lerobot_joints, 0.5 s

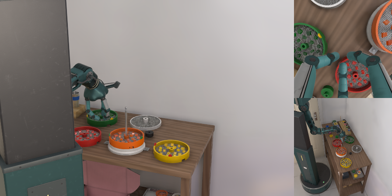R joints 63 4 96 9 -51 158, 277 -383 80, 1 -20 -98, -69 71 -15, 20, tips 0 -18 152, 17 10 153, -15 9 153. Torso joints 840. Base. Camera -1288 316 830, 80 -47 -37, -50 -86 0
{"j1.pos": 63.1, "j2.pos": 3.9, "j3.pos": 95.8, "j4.pos": 9.4, "j5.pos": -51.2, "j6.pos": 157.8, "grip.pos": 14, "thumb_x.pos": 0.0, "thumb_y.pos": -18.1, "thumb_z.pos": 152.3, "index_x.pos": 16.6, "index_y.pos": 9.6, "index_z.pos": 152.6, "middle_x.pos": -15.5, "middle_y.pos": 8.9, "middle_z.pos": 152.7, "t1.pos": 840.1, "forward.pos": 0.0, "left.pos": 0.0, "turn_left.pos": 0.0}

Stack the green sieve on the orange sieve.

{"j1.pos": 56.7, "j2.pos": 2.9, "j3.pos": 87.0, "j4.pos": 9.7, "j5.pos": -29.0, "j6.pos": 168.7, "grip.pos": 14, "thumb_x.pos": 0.0, "thumb_y.pos": -18.1, "thumb_z.pos": 152.3, "index_x.pos": 16.5, "index_y.pos": 9.4, "index_z.pos": 152.6, "middle_x.pos": -14.9, "middle_y.pos": 9.2, "middle_z.pos": 151.9, "t1.pos": 840.1, "forward.pos": -0.4, "left.pos": 0.0, "turn_left.pos": 0.0}
